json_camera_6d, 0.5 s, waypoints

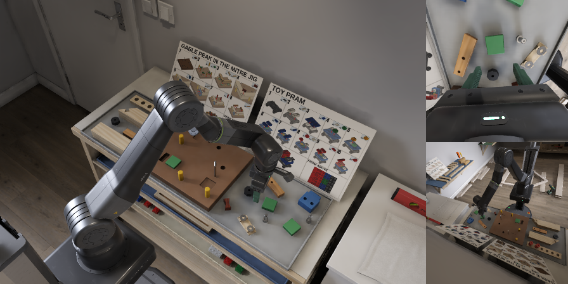R 169 173 1369, -1 66 75, -44 68 -59, 72. Base. Camera 1226, 0 -66 -75
{"arm": {"position": [0.169, 0.173, 1.369], "rotation": [0.899, 0.335, -0.281, -0.437, 0.676, -0.594], "gripper": 0.072}, "base": [0.000, 0.000, 0.000]}

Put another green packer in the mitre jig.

{"arm": {"position": [0.200, 0.202, 1.379], "rotation": [0.906, 0.320, -0.278, -0.424, 0.683, -0.595], "gripper": 0.072}, "base": [0.000, 0.000, 0.000]}
